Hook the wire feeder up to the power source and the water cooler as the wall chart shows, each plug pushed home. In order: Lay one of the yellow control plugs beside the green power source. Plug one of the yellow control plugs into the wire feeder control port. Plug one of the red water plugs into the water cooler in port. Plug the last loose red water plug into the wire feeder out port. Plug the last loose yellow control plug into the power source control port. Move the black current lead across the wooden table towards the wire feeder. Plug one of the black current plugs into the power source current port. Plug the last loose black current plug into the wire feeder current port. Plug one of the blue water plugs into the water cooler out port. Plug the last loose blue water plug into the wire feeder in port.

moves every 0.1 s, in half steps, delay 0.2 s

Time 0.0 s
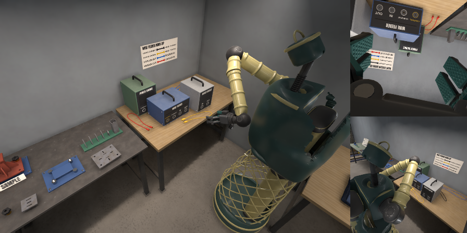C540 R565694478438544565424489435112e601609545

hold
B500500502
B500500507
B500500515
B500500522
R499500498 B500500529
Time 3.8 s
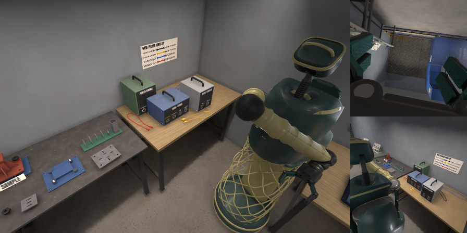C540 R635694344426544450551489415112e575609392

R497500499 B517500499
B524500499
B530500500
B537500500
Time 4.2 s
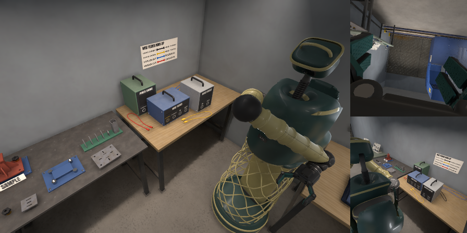C540 R630694342426544450551489415112e571609390

B543500500
B548500500
B553500500
B557500500
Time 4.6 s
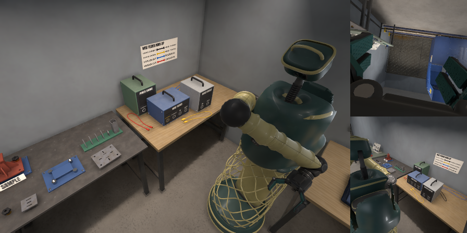C540 R615694333426544450551489415112e557609382

B561500500
B564500499
B567500499
B569500500
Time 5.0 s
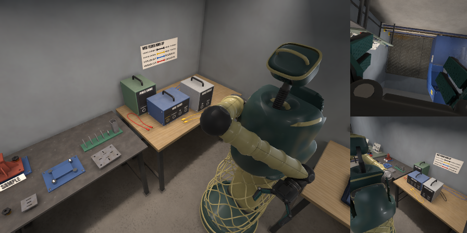C540 R592694321426544450551489415112e535609370

B570500500
B571500500
B571500500
B571500500
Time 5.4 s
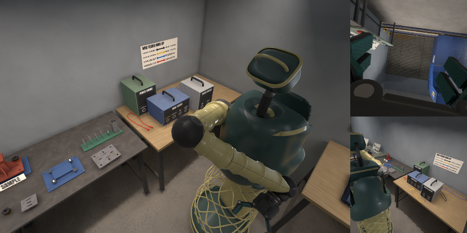C540 R565694306426544450551489415112e508609355

B569500500
B566500500
B563500500
B560500500
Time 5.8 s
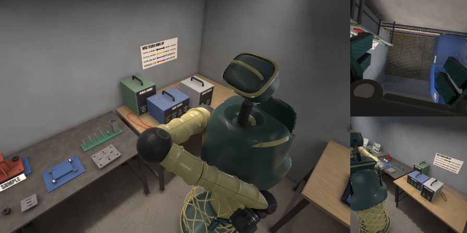C540 R538694290426544450551489415112e481609340

B557500500
B552500500
B546500500
B541500500
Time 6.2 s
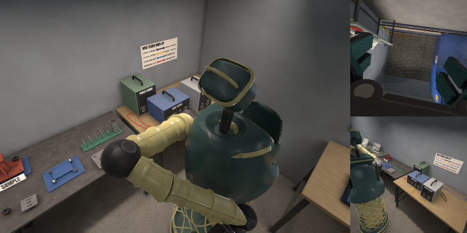C540 R515694278426544450551489415112e457609327

B535500499
B529500499
B523500500
B516500500
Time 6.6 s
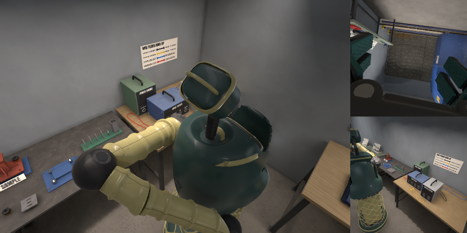C540 R500694269426544450551489415112e441609318

B509500500
B503500499
B500500494
B499500487
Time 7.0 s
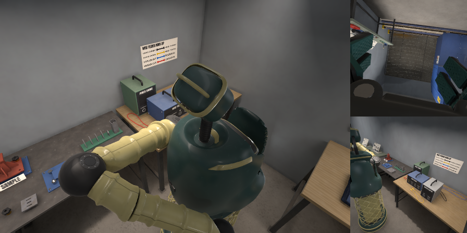C540 R494694266426544450551489415112e434609314

B499500478
B500500470
R499500503 B500500463
B500500456
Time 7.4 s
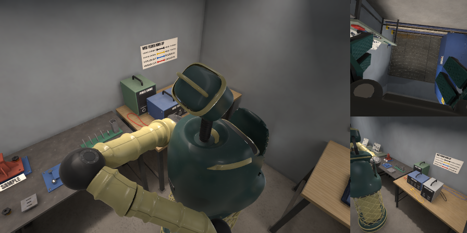C540 R489694269423544454546489412112e432609318

B500500449
R498498501 B500500443
B500500437
B500500432
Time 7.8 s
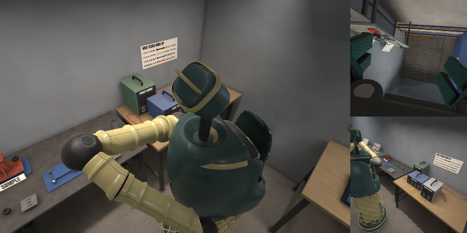C540 R474694277417544465533489406112e425609333

B500500428
B500500425
B500500422
R501500502 B500500420
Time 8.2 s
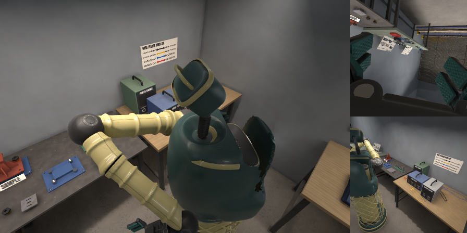C540 R455694293412544484513489401112e419608357

B500500419
B500500419
B500500420
B500500420
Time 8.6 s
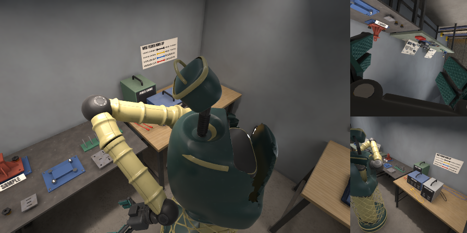C540 R437694317411544506488489401112e419608387

B500500422
B500500426
B500500430
B500500434
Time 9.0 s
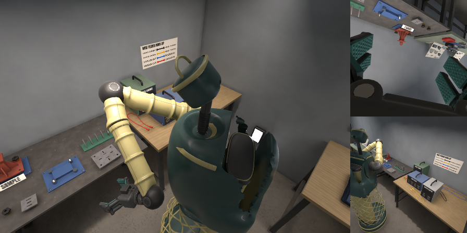C540 R426694343415544527465489407112e425608416

B500500439
R499500498 B500500445
B500500451
B500500457
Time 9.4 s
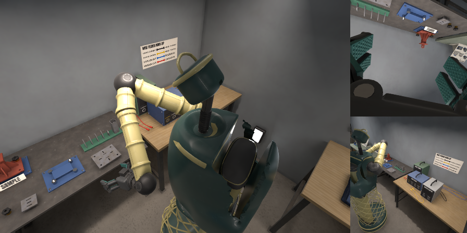C540 R422694365422544544447489416112e436608439

B500500465
R501500497 B500500473
B500500481
B500500489
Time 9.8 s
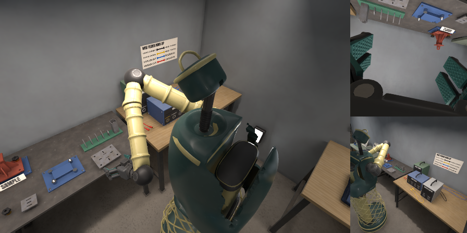C540 R422694380428544553437489423112e446609452

R499500498
hold
hold
hold
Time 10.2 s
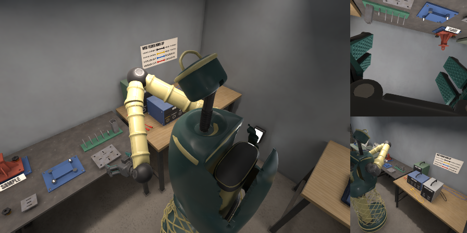C540 R422694383429544555435489425112e449609455

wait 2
R496502501500498500500
R489504504502496499500
R483504506502492499500
R477506506502488499500
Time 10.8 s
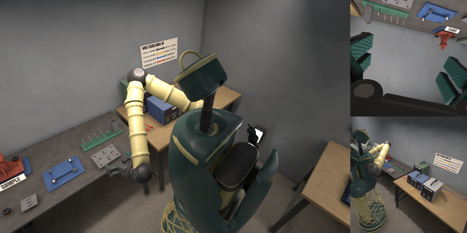C540 R422694382429544555435489425112e449609455

R471508508503486497500
R466510512503484497500
R460510514506480498500
R457508517508474497500
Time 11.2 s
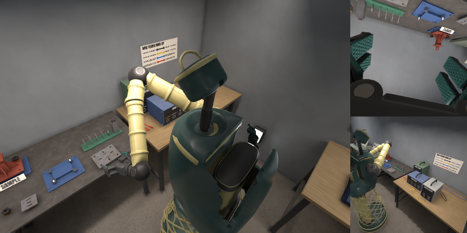C540 R417696384425544550441492419112e450607458

R455508518510470499500
R452508521514468497500
R450506521516466497500e525482542
R452504525520462497500e529482547
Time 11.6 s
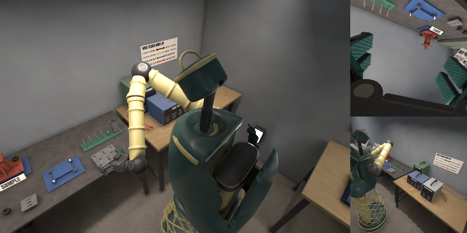C540 R407698388418542538457498410112e454604464

R455506528525458498500e533480548
R457506530527454499500e536478549
R464504531532452500500e539478552
R472506535535450498500e544478555
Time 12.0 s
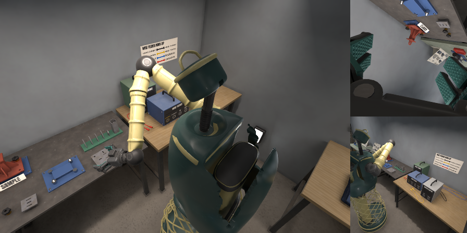C540 R396700393410539521484514402112e460599473

R481510538540448499500e546478554
R491514541544448500500e548478553
R501518546548446498500e552480554
R514524552551444499500e557478556
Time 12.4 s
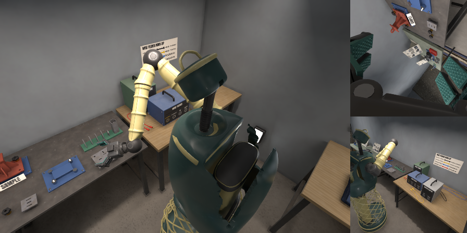C540 R390702400407538497520540411112e469594484

R527530559552442499500e559478554
R539536565554442498500e561480553
R551542573556442498500e563482552
R562548580558440495500e566480549
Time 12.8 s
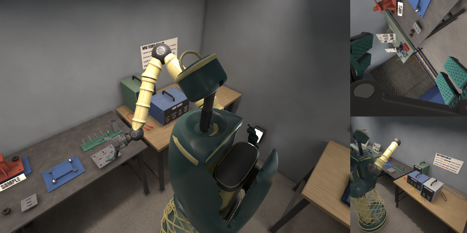C540 R392707412414544474551569448112e480590495

R572552587557440493500e567484547
R581554595555440494500
R590556600554440492500
R598556606553442488500
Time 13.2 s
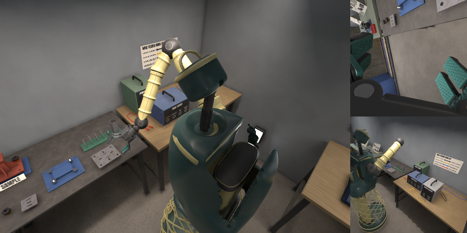C540 R406717429430560461562578508112e494586506

R604554610550442487500
R609552615548442486500
R612548616545444482500
R611544614542446481500
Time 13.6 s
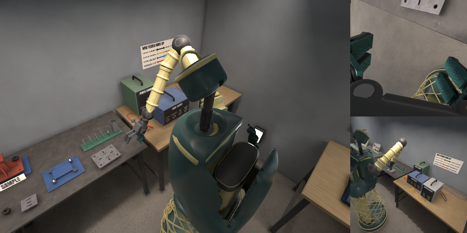C540 R427730453453579462549560563112e509584515

R611538612540448480500e551492518
R609532608537452479500e550494517
R605526603533456478500e547496513
R601522596530458477500e540498512
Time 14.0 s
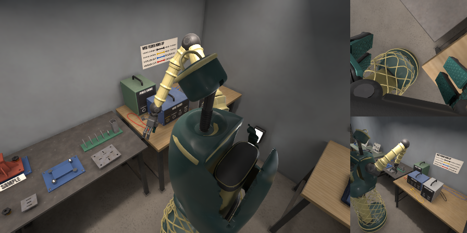C540 R452740478477594475521530593112e524584522

R595516592528460476500e536498511
R586510583524464477500e532498508
R578506573520468478500e530498507
R571506564516472480500e523500505
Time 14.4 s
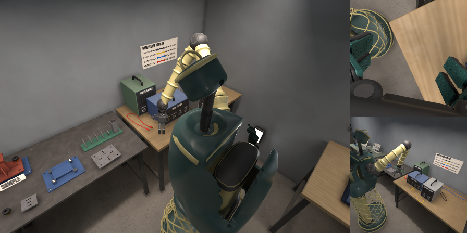C540 R475745501497600492491508599112e536585527

R562504557515478482500e518500504
R550500546514482485500e516500505
R540498537511484488500e511500502
R531500528507488489500e507500502
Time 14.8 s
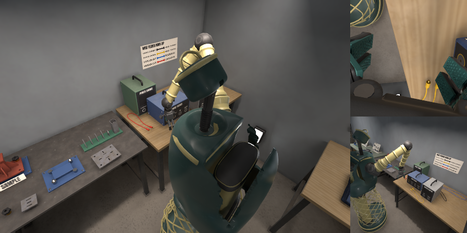C540 R489746514510599504472499596112e543585529

R521500518506492492500e504502501
R511498509
hold
R500500500502500499500
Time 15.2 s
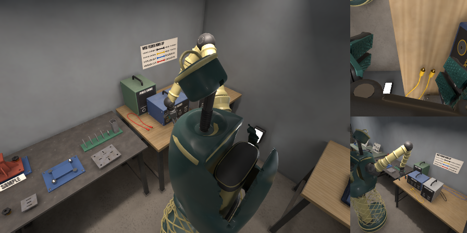C540 R498746522518598512460496592112e546586530

hold
hold
R513502525499498504495
R529504553499496511466
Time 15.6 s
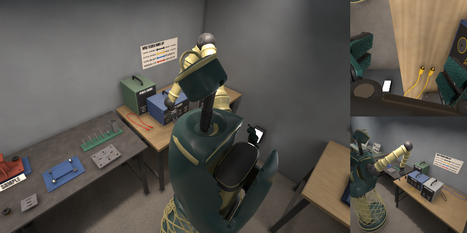C540 R499746523519597513460495591112e546585530

R540506573506494523500e582496505
R543506581514490533500e605500504
R545506582513490531475e604504502
R552510590501492521500e564496495
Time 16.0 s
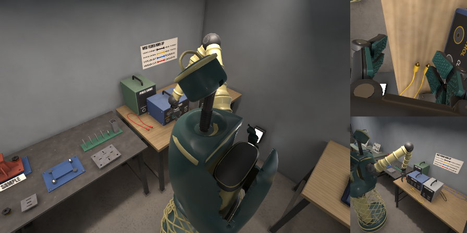C540 R504747533509598515458490590077e558585531

R552514590491492510500e530496496
R536516568487494505500e539514508
R524516545482496504500e569540521
R520516533480496503500e589560526
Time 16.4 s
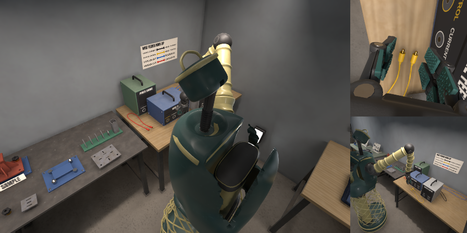C540 R515749553491598516454482587052e573585531

R519516531480496503500e591566524
R517516532482496502500e581570521
R514526529484496503500e560566520
R514542527491496503500e535564522
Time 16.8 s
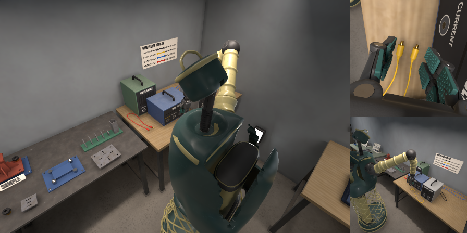C540 R521753562488599501452494588052e592598536

R512536521496498501500e519546517
R508516510e509520507
Re500498500
hold
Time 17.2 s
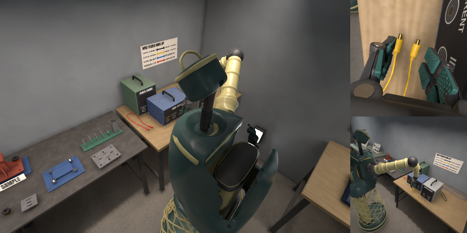C540 R523760567487599492450500586052e601611540

R497496497500500500488
R504506494
R518522490500500500481
R527536486
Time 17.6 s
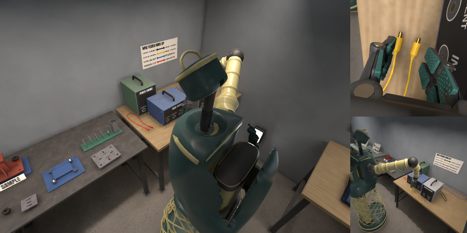C540 R524761568487599492450501587051e601611540

R525546485501498502500
R515542488
R506530494
R501520497
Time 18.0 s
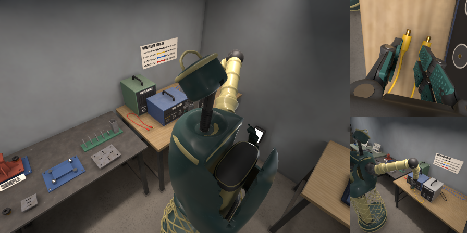C540 R529768566486599492449500586032e602614541

R502516499e500514506
R502510499
R500504500
R497500499
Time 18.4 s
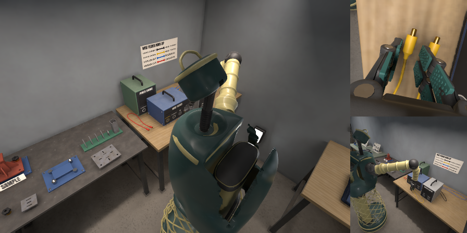C540 R530774565486599492449500586032e601618543

hold
hold
hold
hold
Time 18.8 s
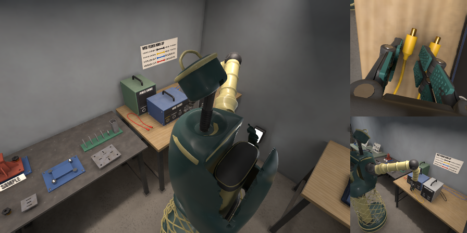C540 R530775565486599492449500586032e601618543

R499498498
hold
hold
hold
R502500499
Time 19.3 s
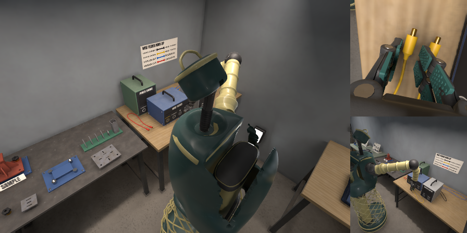C540 R530775565486599492449500586032e601618543

R502504499
R499506498
R499506498
R500504500
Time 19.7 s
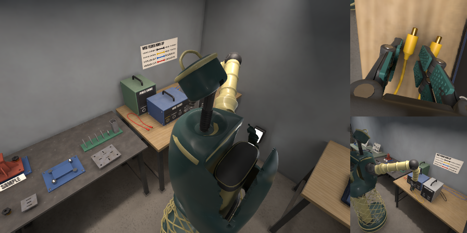C540 R530775565486599492449500586032e601619544

R500504500
R499506498
R499506498
R499504498
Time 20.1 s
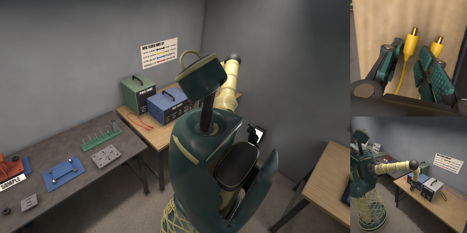C540 R530777565486599492449500586032e600619544

R499498498
hold
hold
hold
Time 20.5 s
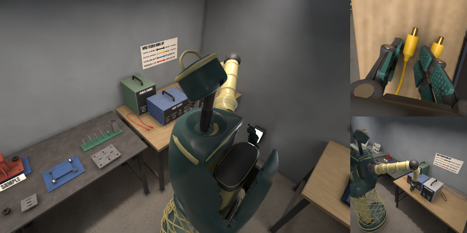C540 R530777565486599492449500586032e599620544

hold
hold
R499500498500500500468
hold
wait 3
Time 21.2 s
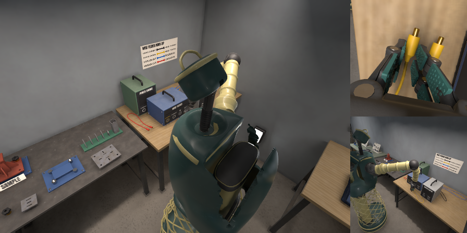C540 R530777565486599492449500586018e599620544

hold
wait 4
R497468497502500499500
R492440494506500500500
R487446492512502498500e470436481
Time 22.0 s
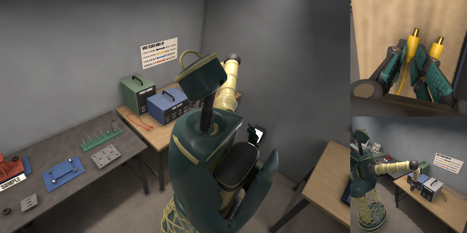C540 R530777565486599492449500586018e600620544

R484468484514502497500e445442487
R481478483516502499500e422440489
R481478488516502499500e404436486
R485478486516502499500e390438481
